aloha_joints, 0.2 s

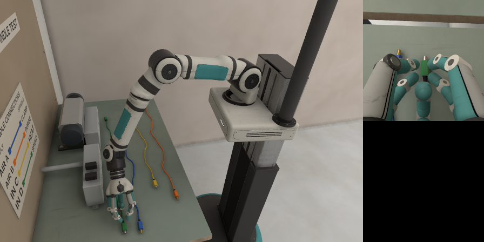R joints -14 72 83 68 48 -2, 565 304 46, -14 68 -72, 70 -45 -56, 25, tips 0 -24 147, 24 -8 147, 10 13 147, 12 -17 93, -15 -5 147. Torso joints 863. Base. Camera 479 903 904, -15 -82 -56, -99 14 7
[-0.241, 1.265, 1.444, 1.195, 0.841, -0.041, 0.16, 0.000, -0.024, 0.147, 0.024, -0.008, 0.147, 0.010, 0.013, 0.147, 0.012, -0.017, 0.093, -0.015, -0.005, 0.147, 0.863, 0.000, 0.000, 0.000]

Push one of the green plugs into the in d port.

[-0.239, 1.299, 1.410, 1.192, 0.842, -0.041, 0.16, 0.000, -0.025, 0.147, 0.024, -0.008, 0.147, 0.010, 0.013, 0.147, 0.012, -0.017, 0.094, -0.016, -0.005, 0.147, 0.863, 0.000, 0.000, 0.000]
